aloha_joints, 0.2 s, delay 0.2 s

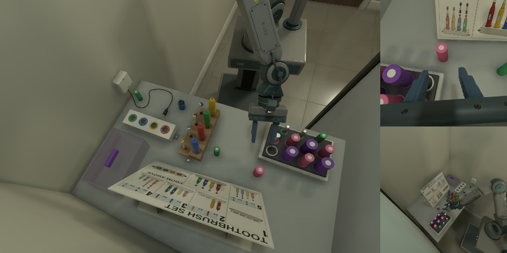R joints 43 32 59 125 -115 25 -77, 608 55 122, 68 8 -73, 9 -100 -2, 49. Torso joints 472. Camera 889 -54 775, -39 -20 -90, -24 96 -11
[0.745, 0.564, 1.026, 2.182, -2.004, 0.443, -1.351, 0.45, 0.472]

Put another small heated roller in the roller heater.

[0.732, 0.631, 0.939, 2.093, -1.920, 0.614, -1.280, 0.45, 0.472]
